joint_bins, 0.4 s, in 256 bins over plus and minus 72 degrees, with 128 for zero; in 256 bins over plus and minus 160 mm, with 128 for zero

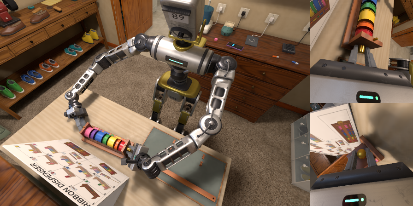R joints 34 56 -41 62 -39 56 18, 548 -342 47, 55 76 -35, -49 -5 -87, 27. L joints 74 10 -92 43 -45 68 -57, 526 -42 51, -24 -73 -64, -90 -8 42, 21. Torso joints 445. Base. Camera 688 178 799, -53 -27 -81, -47 88 1

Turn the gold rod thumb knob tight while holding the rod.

151 127 108 121 110 142 170 41 137 149 113 183 93 73 140 28 128 128 128 128
